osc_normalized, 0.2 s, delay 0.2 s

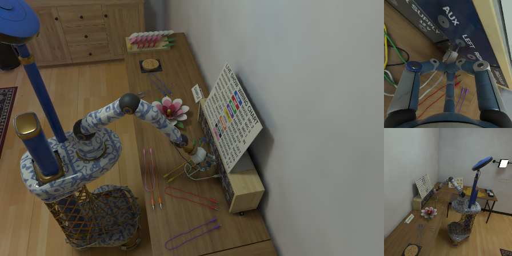R 588 -381 125, 54 -36 -76, -15 -93 33, 0, tips 0 -9 134, 6 2 131, -3 9 134. Base. Camera -31 -1082 1430, 38 56 -74, 86 -52 5

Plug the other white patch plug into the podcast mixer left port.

[0.002, 0.000, -0.003, 0.000, 0.000, 0.000, 1.00, 0.000, 0.000, 0.000, 0.000, 0.000, 0.000, 0.000, 0.000, 0.000, 0.000, 0.000, 0.000]
